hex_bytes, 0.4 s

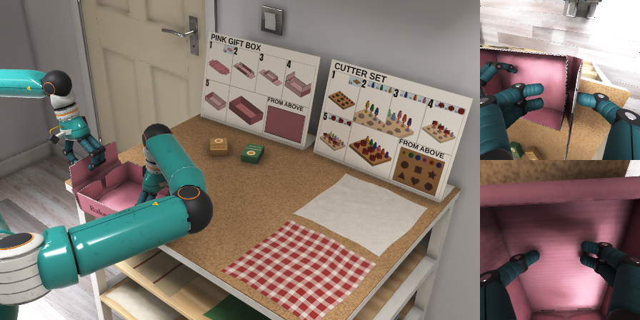R -217 884 1157, -8 100 5, -55 -1 -83, 60, tips 0 -39 137, 12 38 138, -12 38 139. L -403 786 1221, 24 96 -16, -81 29 52, 44, tips 0 31 130, 12 -30 131, -12 -30 130. Base. Camera 897, 0 53 85, 100 0 0

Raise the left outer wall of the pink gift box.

80080080080080080083B8008008008008008008008008007B16E084276C7F4801A7C800800800800800800800800800800800800
